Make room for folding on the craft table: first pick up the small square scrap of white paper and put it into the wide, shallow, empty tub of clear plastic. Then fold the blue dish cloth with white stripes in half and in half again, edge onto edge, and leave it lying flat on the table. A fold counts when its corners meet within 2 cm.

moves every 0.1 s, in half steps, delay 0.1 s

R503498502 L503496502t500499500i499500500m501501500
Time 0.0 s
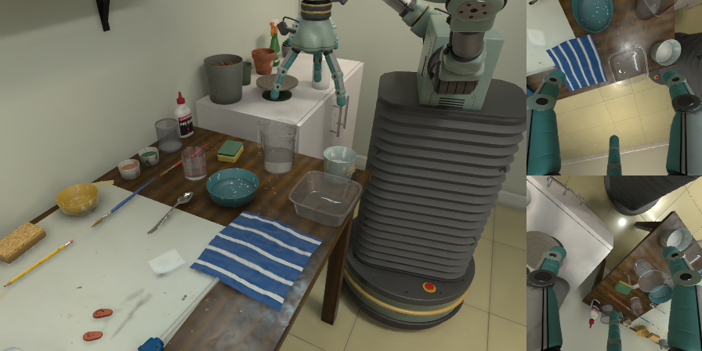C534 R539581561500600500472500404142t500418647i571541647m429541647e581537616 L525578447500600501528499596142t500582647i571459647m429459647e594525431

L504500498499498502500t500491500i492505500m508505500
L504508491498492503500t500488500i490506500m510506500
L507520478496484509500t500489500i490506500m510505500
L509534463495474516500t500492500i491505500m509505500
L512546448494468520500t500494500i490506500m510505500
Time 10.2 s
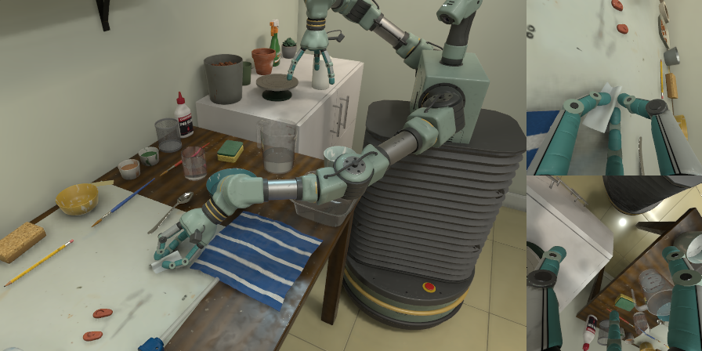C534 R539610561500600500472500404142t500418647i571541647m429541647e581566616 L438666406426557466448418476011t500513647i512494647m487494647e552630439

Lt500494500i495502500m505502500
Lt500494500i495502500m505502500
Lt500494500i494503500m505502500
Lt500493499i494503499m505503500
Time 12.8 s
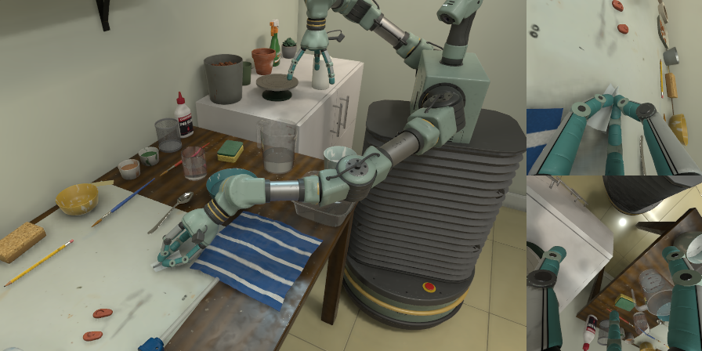C534 R539610561500600500472500404142t500418647i571541647m429541647e581566616 L439666406425557466448418477000t500507649i508495649m493498648e553631437

L505506503
L508500503
L511490505
L516472508
L520452510
L524434511
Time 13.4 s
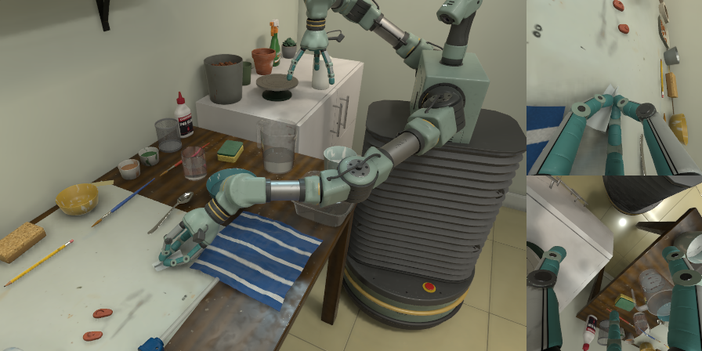C534 R539610561500600500472500404142t500418647i571541647m429541647e581566616 L440665407426557466448418476000t500506649i508495649m493497648e555630435

L525430513
L522440510
L516454508
L510472506
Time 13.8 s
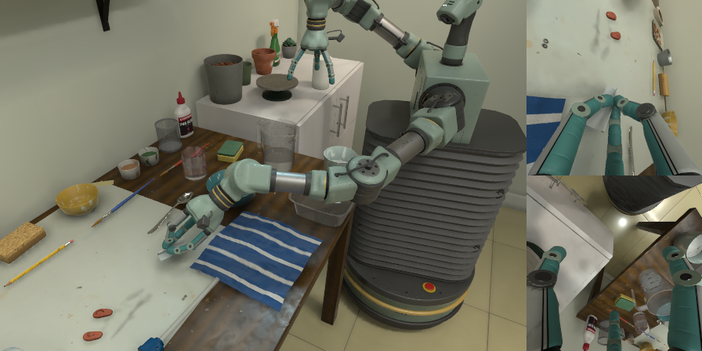C534 R539610561500600500472500404142t500418647i571541647m429541647e581566616 L443655408425557466448418476000t500506649i508495649m493497648e559626430

hold
hold
hold
hold
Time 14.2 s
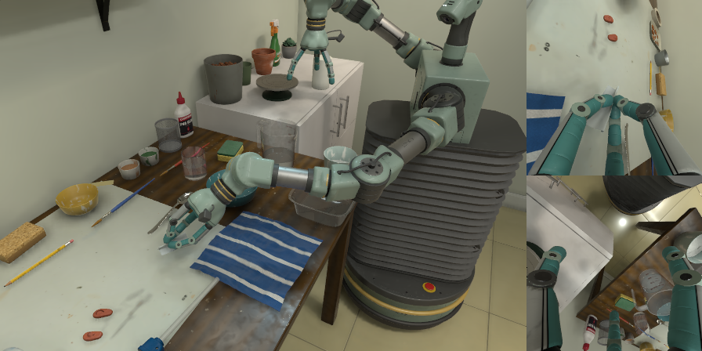C534 R539610561500600500472500404142t500418647i571541647m429541647e581566616 L444653409426557466448418476000t500506649i508495649m493497648e559626430

L516492508499502497500
L532486516501502491500
L563478531501506484500
L588472545503510476500
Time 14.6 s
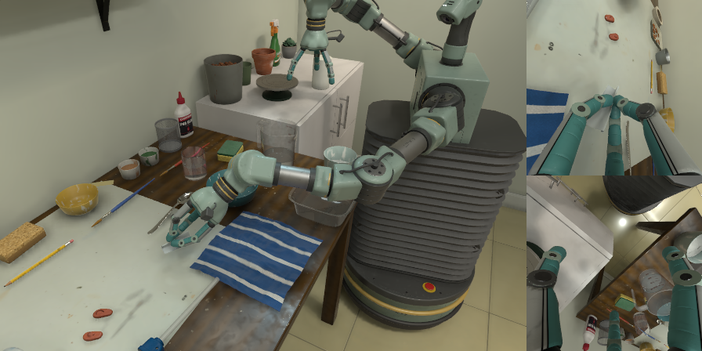C534 R539610561500600500472500404142t500418647i571541647m429541647e581566616 L448652411427560467445420477000t500506649i508495649m493497648e561625427

L609468556504512472500
L621466563504514467500
L628464568506516466500
L629464569507516464500
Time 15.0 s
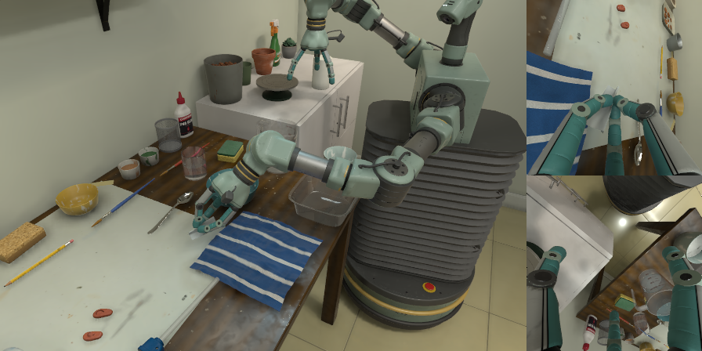C534 R539610561500600500472500404142t500418647i571541647m429541647e581566616 L465648420435571473431430480000t500506649i508495649m493497648e571619418

L629462569507518464500
L629464569508518465500
L630464567508518465500
L630464567508520465500
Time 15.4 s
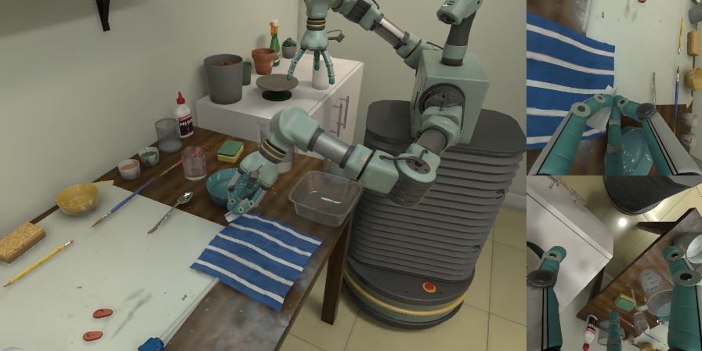C534 R539610561500600500472500404142t500418647i571541647m429541647e581566616 L485643430447583481418444485000t500506649i508494649m493497648e578615413

L629464569511520464500
L628468568511520464500
L628476570513520465500
L629486569513522465500
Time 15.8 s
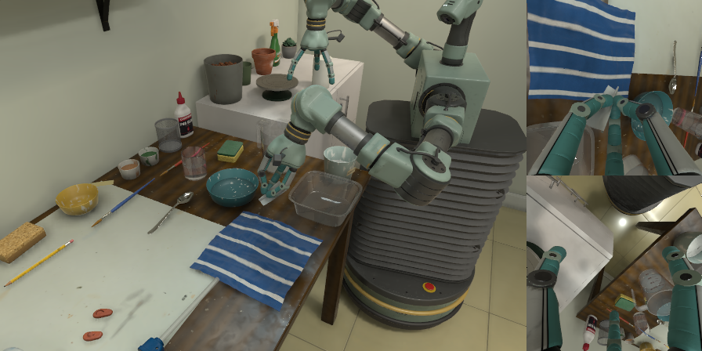C534 R539610561500600500472500404142t500418647i571541647m429541647e581566616 L505639441462592490408461492000t500506649i508494649m493497648e582612411

L629494569515522465500
L628502568517522463500
L619514562516522468500
L606528556514522471500
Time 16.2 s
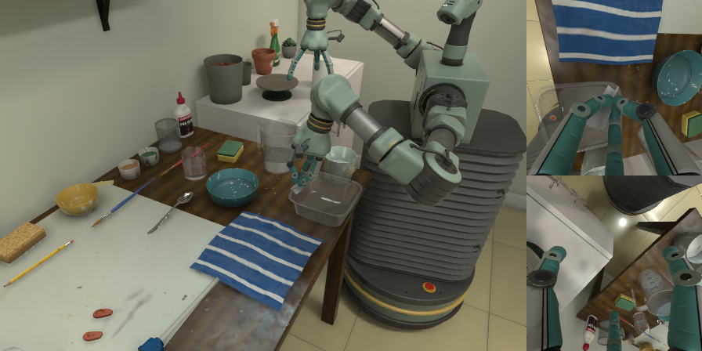C534 R539610561500600500472500404142t500418647i571541647m429541647e581566616 L525639451478598501402478500000t500506649i508494649m493497648e587611409

L583550544510522480500
L560568532506520487500
L541580521502520494500
L530584517499518497500
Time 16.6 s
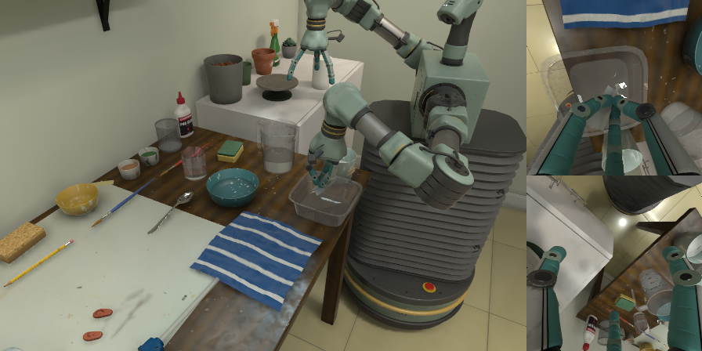C534 R539610561500600500472500404142t500418647i571541647m429541647e581566616 L537649457487599506401487511000t500506649i508494649m494497648e592612406

L523570512500514500500
L516552508499510502500t500487493m514507491
L511530505t500495495i491506493m507503494
L508514503500504500500t500509498i504499497m494496498
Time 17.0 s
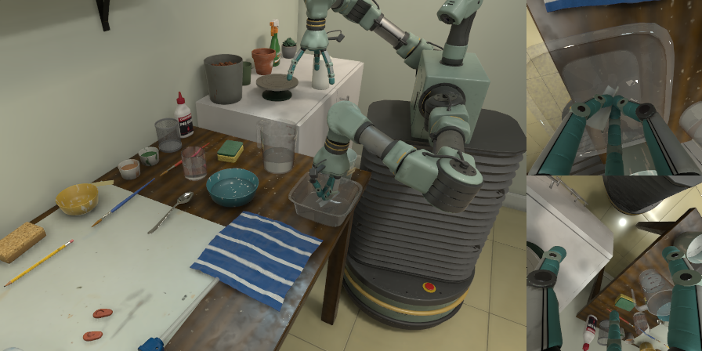C534 R539610561500600500472500404142t500418647i571541647m429541647e581566616 L539659458488599507402487517000t500506648i508494648m493497648e595613405

Lt500518499i514493498m485491499
L502498501t500518499i515492499m484489500
Lt500512500m488493501
Lm495497500
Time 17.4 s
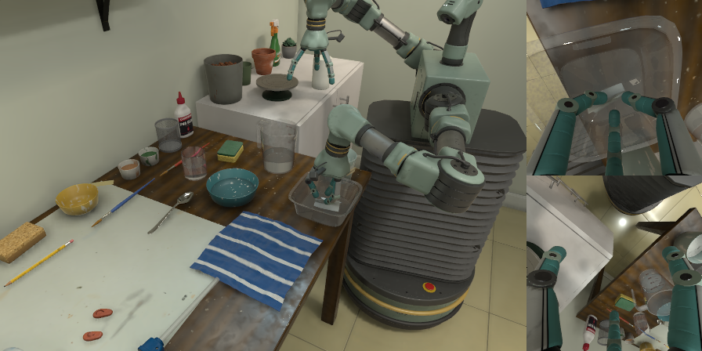C534 R539610561500600500472500404142t500418647i571541647m429541647e581566616 L540660458488599507403487518034t500525646i522487646m478488647e596613405

hold
Li500500501
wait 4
L499498502
hold
hold
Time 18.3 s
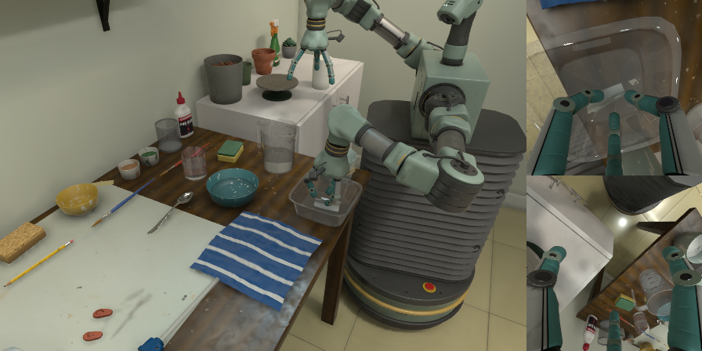C534 R539610561500600500472500404142t500418647i571541647m429541647e581566616 L539660459488599507403487518036t500526647i522487647m478487646e595613405

hold
hold
L501482498499502502500
L499464494499504502500
L495432490499508502500
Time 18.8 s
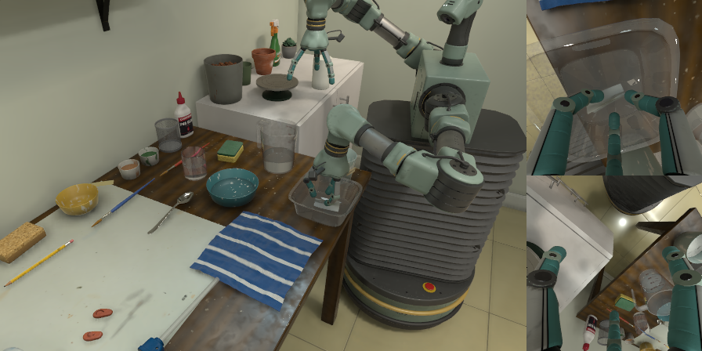C534 R539610561500600500472500404142t500418647i571541647m429541647e581566616 L539658458488599507403487519036t500526647i522487647m478487646e595613405

L490410482499510502500
L482404462502512508500
L474414441506514513500
L464440408509516523500
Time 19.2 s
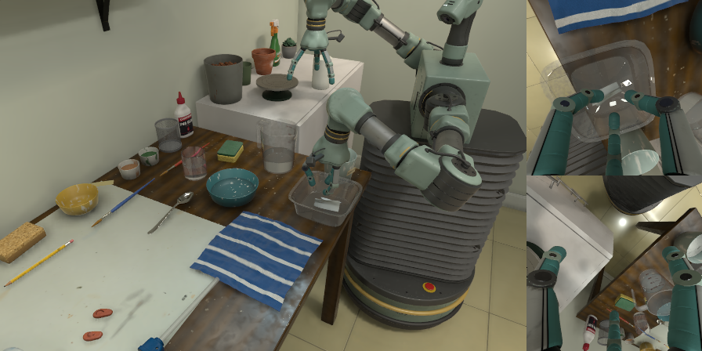C534 R539610561500600500472500404142t500418647i571541647m429541647e581566616 L536645453485599509405484525036t500526647i522487647m478487646e595612405

L458462385512516529500e572500477
L452482367513516535500e583504477
L448492362514516537500e576510482
L449504365513514539500e566512486
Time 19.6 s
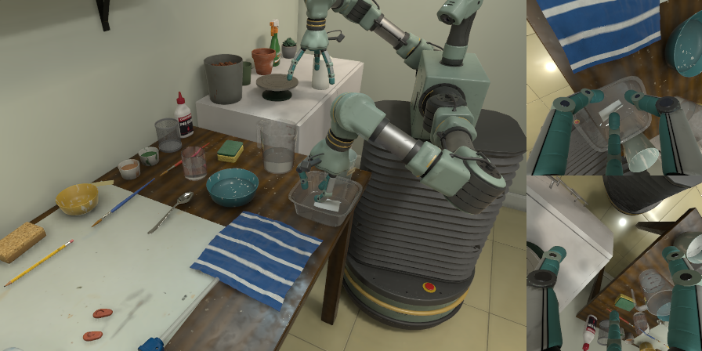C534 R539610561500600500472500404142t500418647i571541647m429541647e581566616 L528641435471594518411466531036t500526647i522487647m478487646e607612402

L449518372512514541500
L452536382512514541500
L455552393512512541500
L456562403512512541500
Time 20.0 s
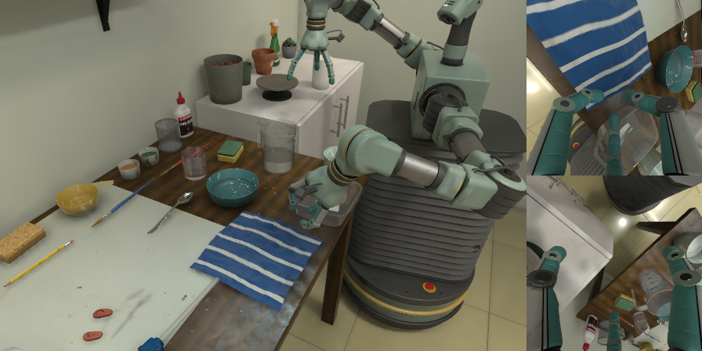C534 R539610561500600500472500404142t500418647i571541647m429541647e581566616 L519645416454584528423446535036t500526647i522487647m478487646e615614401

L459564412510510540500
L468552427507508533500
L478538445504504524500
L487520468502502516500
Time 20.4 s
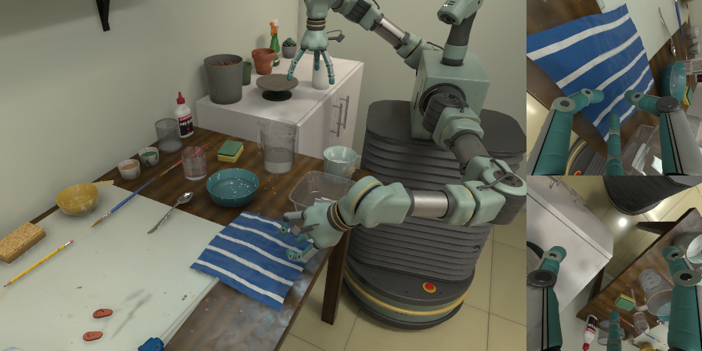C534 R539610561500600500472500404142t500418647i571541647m429541647e581566616 L513654404441573535436431535036t500526647i522487647m478487646e617617401

hold
hold
hold
hold
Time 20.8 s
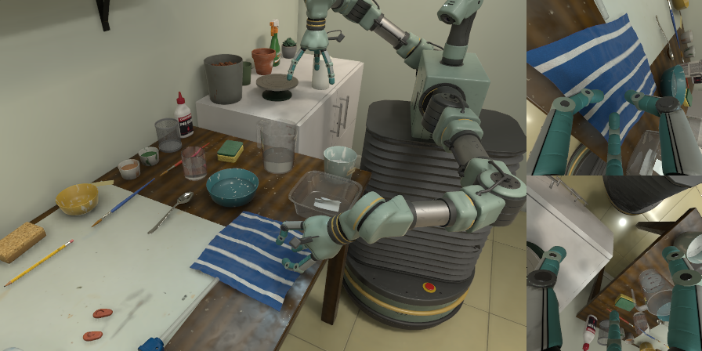C534 R539610561500600500472500404142t500418647i571541647m429541647e581566616 L512655402438571535439429535036t500526647i522487647m478487646e616617401

L499514502504500505500
L496530502507500512500
L493546503509500515500
L492550502510500518500e503530502
L494542501507500514500
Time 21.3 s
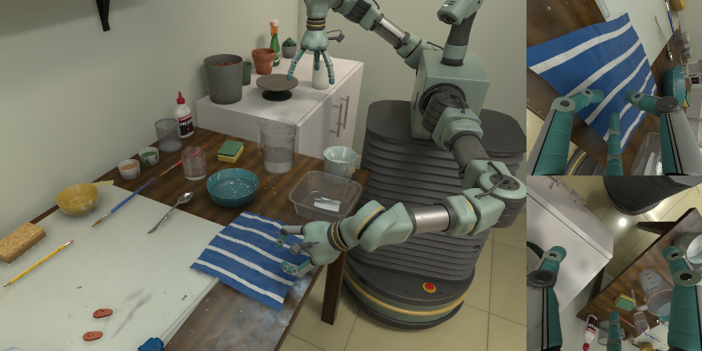C534 R539610561500600500472500404142t500418647i571541647m429541647e581566616 L511660402435566538443425533036t500526647i522487647m478487646e617620401

L499530502
L504516500
L512506496
L523502491
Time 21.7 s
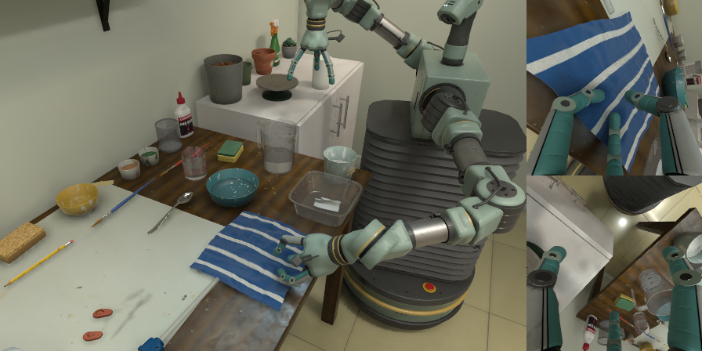C534 R539610561500600500472500404142t500418647i571541647m429541647e581566616 L510665402431561539447421531034t500526647i522489647m478489646e618622401

L533500486500498500500i500497500m499497501
L542500479i501496500
L546500477501496498500i501495500m499496501
L546500477
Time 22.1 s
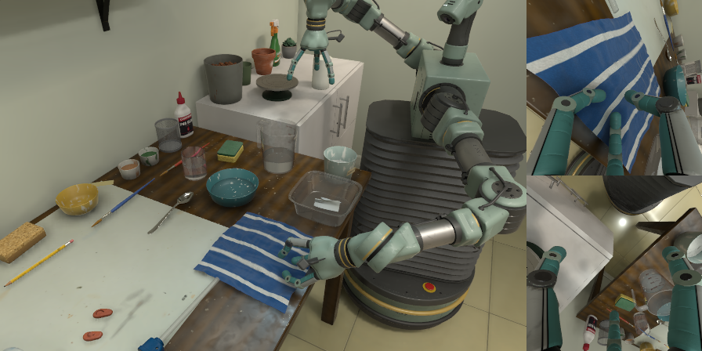C534 R539610561500600500472500404142t500418647i571541647m429541647e581566616 L514665400431561539447421530034t500526647i522490646m478490646e622623401

L545500479i501495501m499495502
L538500482498498499500i501494501
L530500486m500494501
hold
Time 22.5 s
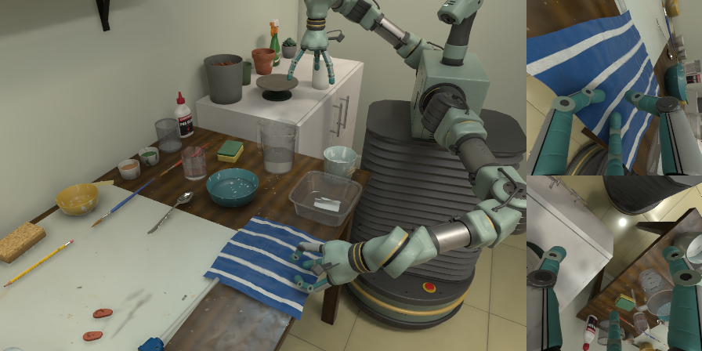C534 R539610561500600500472500404142t500418647i571541647m429541647e581566616 L520665396430561538447421529034t500526647i522489646m478489647e627623401

Li502494502
Lm499494501
L506502499m499494501
Lm498494501
Li502494501m498493501
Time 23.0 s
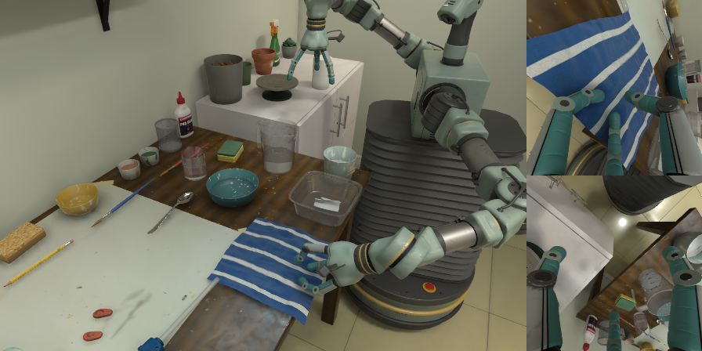C534 R539610561500600500472500404142t500418647i571541647m429541647e581566616 L521665396430561538447421529035t500526647i522488646m478488646e628623401

L506502499
L506494499502500501500i502493501
L508486498505500508500t500504500i505491501m494491501
L522478492509500515500t500507500i509490501m491490501
L537476486513500525500i510491501m490491501e542544508
L557480477517500532500i509494500m491494500
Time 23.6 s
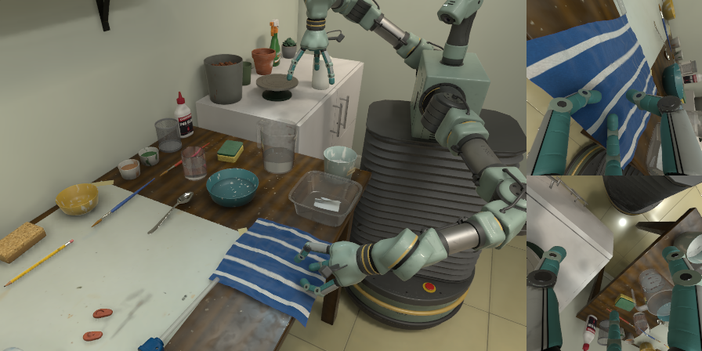C534 R539610561500600500472500404142t500418647i571541647m429541647e581566616 L523663395428557539450418527049t500531647i527480647m473480647e631626401

L569490473519500536500i502502500m498502500
L564512475521500537500i498506499m502506499
L551532480519500536500i496506499
L531552489519500534500
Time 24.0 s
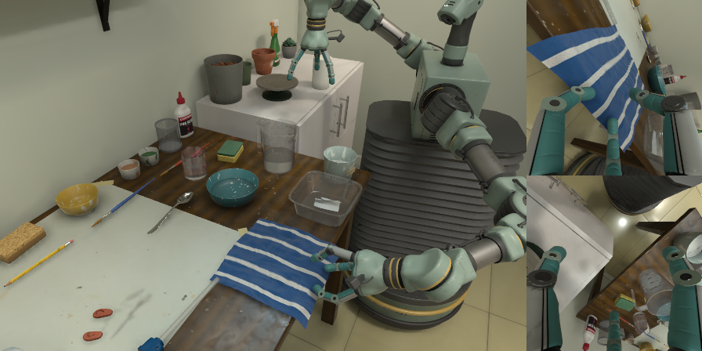C534 R539610561500600500472500404142t500418647i571541647m429541647e581566616 L532662391419538544467407518054t500533647i531481647m469481647e640637404

L518564495517500532500m502502500
L506564502515500529500m501501500
L498556506513500525500
L485536512510500521500
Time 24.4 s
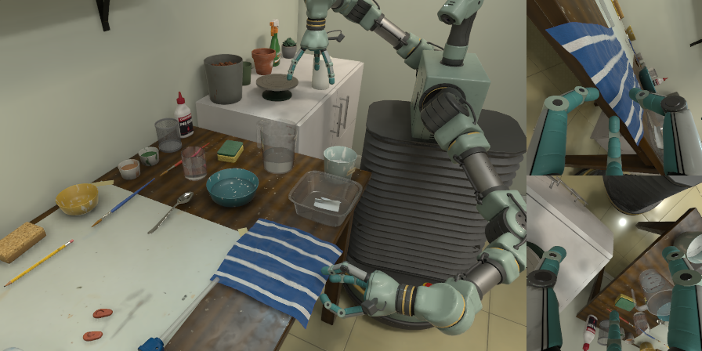C534 R539610561500600500472500404142t500418647i571541647m429541647e581566616 L534671389414519546483402509050t500533647i529483646m471483647e638651408

L476518515507500514500
L472506518505500510500
L476498515t500496500i497502500m504502500
L486494510502500504500t500495500i496502500
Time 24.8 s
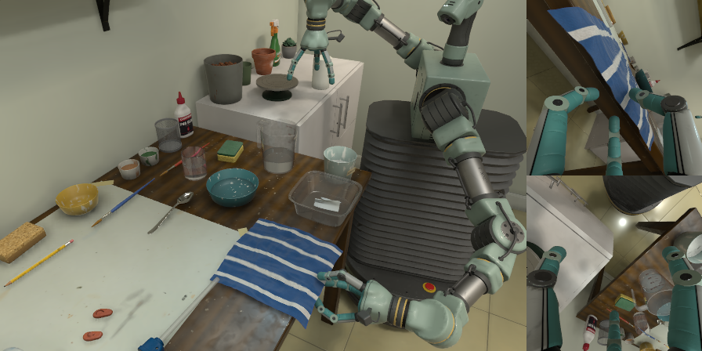C534 R539610561500600500472500404142t500418647i571541647m429541647e581566616 L531674391412510547491400505050t500533647i529483646m471483647e634656410

L494488506t500495500i496502500m504502500
L500484504t500495500i496502500m504503500
L501482503t500495500i496502500m504503500
L502482501t500495500i501500500m504503500
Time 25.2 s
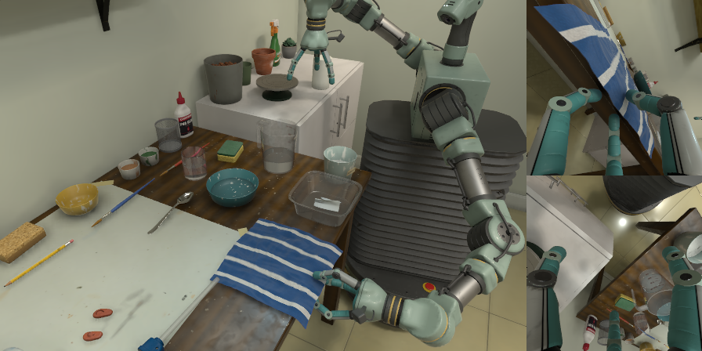C534 R539610561500600500472500404142t500418647i571541647m429541647e581566616 L529674392412509547492400504040t500526647i524485647m475484647e634656410

L502480501t500495500i501501500m505505499
L501478503t500495500m505506499
L501476503t500495500m505508499
Lt500495500m506509498
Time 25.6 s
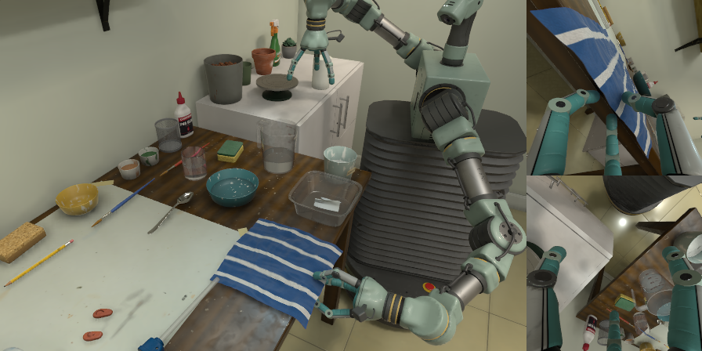C534 R539610561500600500472500404142t500418647i571541647m429541647e581566616 L530672392412510547492400504039t500520647i525480647m477480648e635655410

Lt500495500
Lt500495500m506512498
Lt500495500
Lt500494500
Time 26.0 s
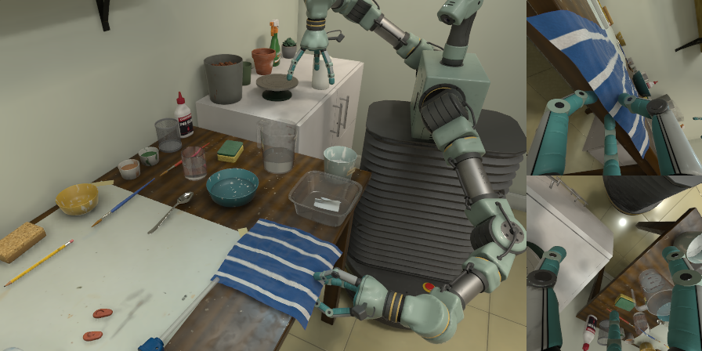C534 R539610561500600500472500404142t500418647i571541647m429541647e581566616 L530672392413510547491400504038t500514647i525477648m477477649e635654410

Lt500496499m507514497
Lt500499499
Lm507515497
hold
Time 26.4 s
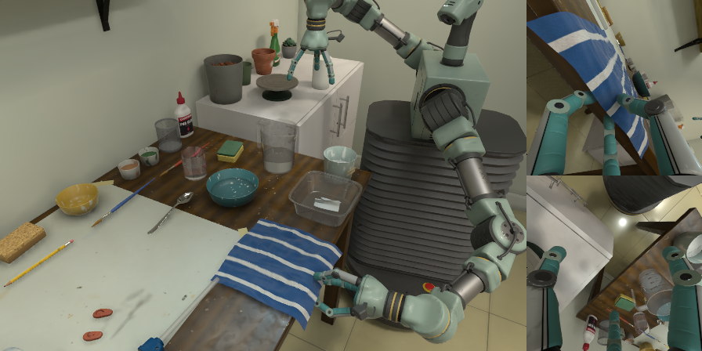C534 R539610561500600500472500404142t500418647i571541647m429541647e581566616 L530671392412510547491400504037t500512646i525477648m477477649e635654410

hold
hold
Lt500498499i499509499m505513497
hold
Lt500498499
hold
Lm505513497
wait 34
L503488499
L506488499
L507486497
L508486498
L509486497
hold
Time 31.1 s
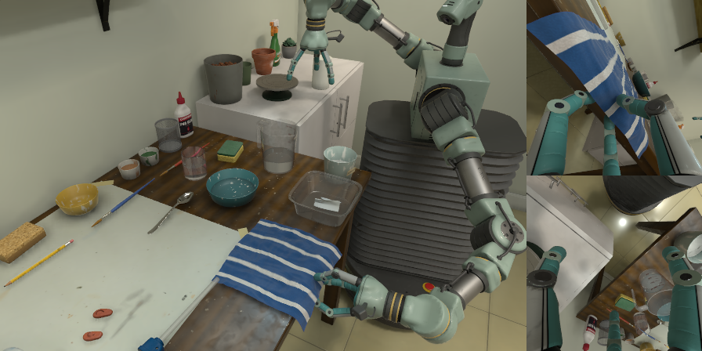C534 R539610561500600500472500404142t500418647i571541647m429541647e581566616 L530671392412509547492400504035t500512646i525480647m477476649e635654410

Li499506499
hold
Lt500499500
Lt500496500i496503500m504503500
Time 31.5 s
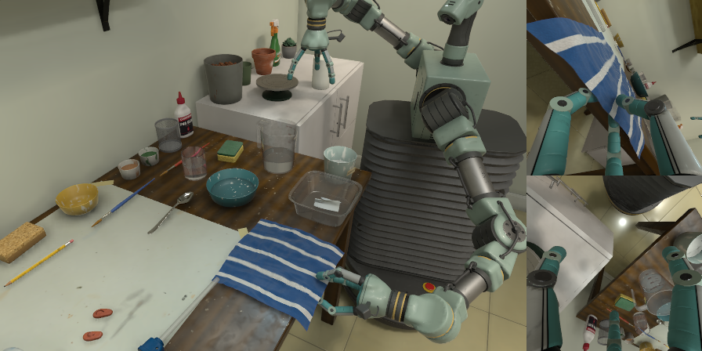C534 R539610561500600500472500404142t500418647i571541647m429541647e581566616 L531670392412509547493400504025t500511646i524485647m482489646e636654410

L502500501
Lt500496500i496503500m504502500
Lt500496500i496503500m504502500
Lt500496500i495503500m504502500
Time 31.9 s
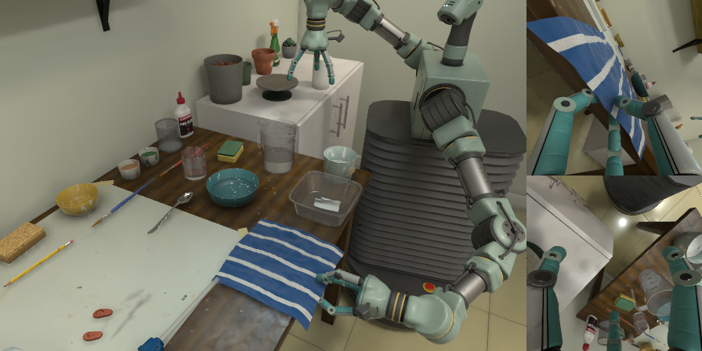C534 R539610561500600500472500404142t500418647i571541647m429541647e581566616 L531670392412509547492400504015t500507646i520488647m486492647e635654410

Lt500496500m504502500
Lt500496500i495502500m504503500
Lt500495500i495502500m505503500
Li495503499m506504499
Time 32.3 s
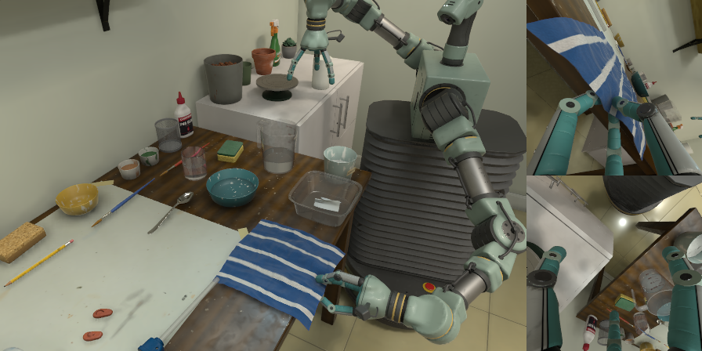C534 R539610561500600500472500404142t500418647i571541647m429541647e581566616 L531670392412509547492400504008t500504647i515491647m488493648e635654410

Lt500496499i495503500m503502499
Li495503500
Li495503500
Li494504499
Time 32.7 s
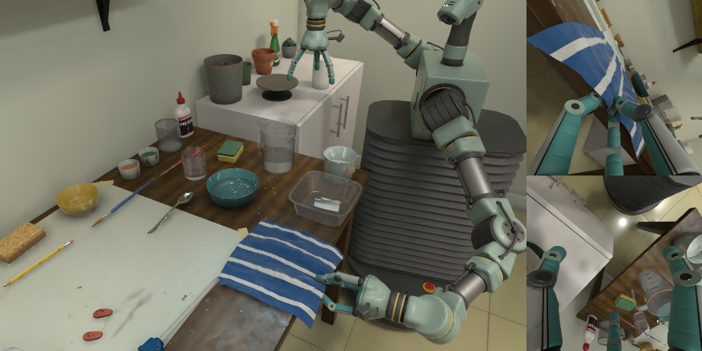C534 R539610561500600500472500404142t500418647i571541647m429541647e581566616 L531670392412509547492400504005t500504649i512493648m488493649e635654410

Lt500495497i496502498m505504497
L502494501m506504497
L501492503498500496500
L498486503494500491500i496503498
L495476504489500481500
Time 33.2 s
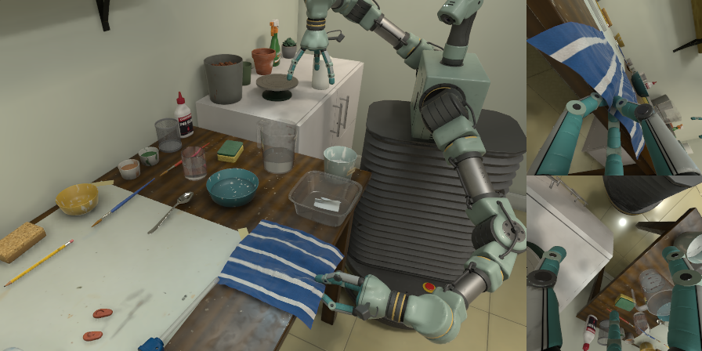C534 R539610561500600500472500404142t500418647i571541647m429541647e581566616 L531670392412511547491401505005t500504648i512493648m489493648e636653409

L491464506483500470500e506438475
L487458509481500464500e502418471
L484454511478500460500
L480458513478500457500
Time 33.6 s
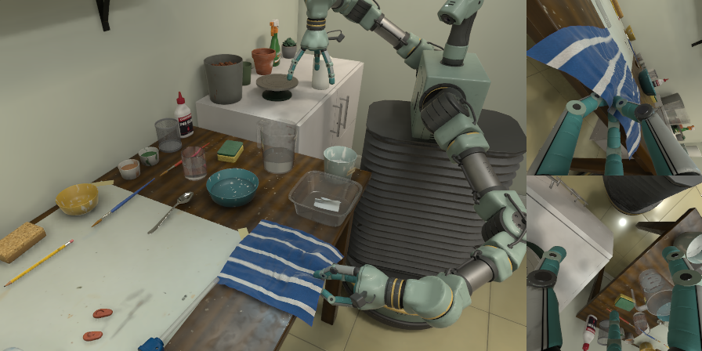C534 R539610561500600500472500404142t500418647i571541647m429541647e581566616 L529665392416530545474405514005t500504648i512493648m489493648e637642405

L476462515476500456500
L475468517474500455500
L472474518474500455500
L472478518476500456500
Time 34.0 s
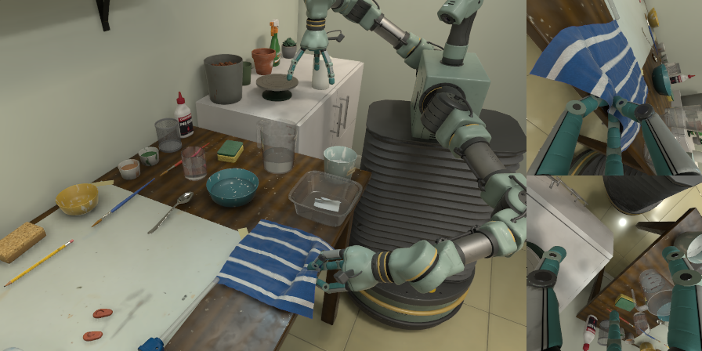C534 R539610561500600500472500404142t500418647i571541647m429541647e581566616 L525661394427555540451417526005t500504648i512493648m489493648e633625401

L471480519476500456500
L472480518476500456500
L471482519476500456500
L472486518476500456500
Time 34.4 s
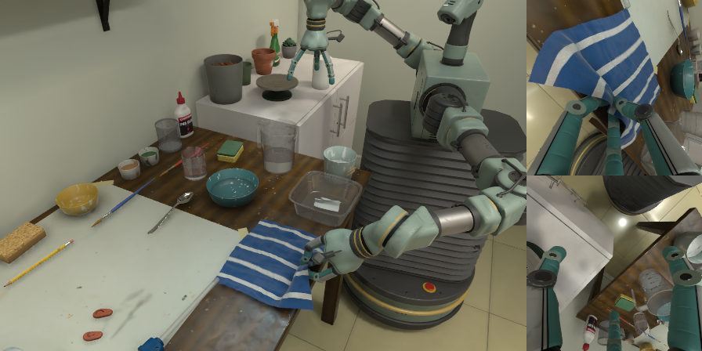C534 R539610561500600500472500404142t500418647i571541647m429541647e581566616 L520659397445578530432437537005t500504648i512493648m489493648e623614400

L473492516474500455500
L474496514474498455500
L476500515474498455500
L476502515476498456500
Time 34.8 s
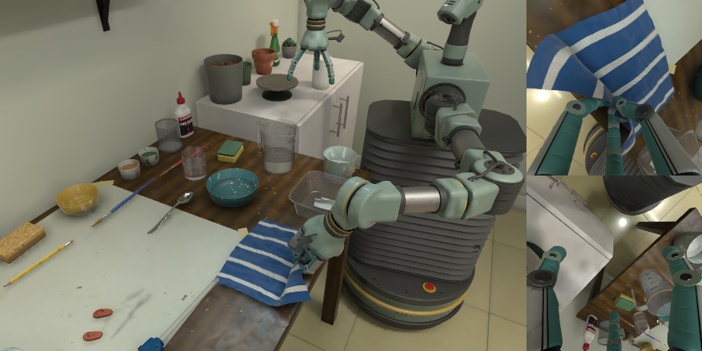C534 R539610561500600500472500404142t500418647i571541647m429541647e581566616 L517660399463591520420458543005t500504648i512493648m489493648e608611402

L476502515476500456500
L476504515476500456500
L476504515476500456500
L468506520476498456500
